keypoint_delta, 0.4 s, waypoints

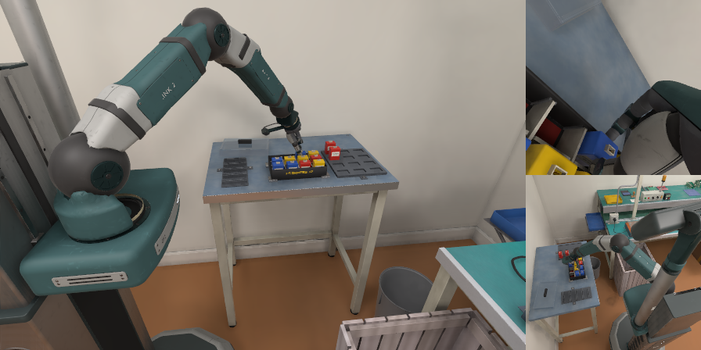R 129 440 950, 36 93 -11, 16 5 99, 14, tips 15 26 125, 15 67 126, 7 44 65. Base. Camera 497, -2 49 87, 100 3 0

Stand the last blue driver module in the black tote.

R500500500499500495501501504t500498500i500502500m500500500 B500500500
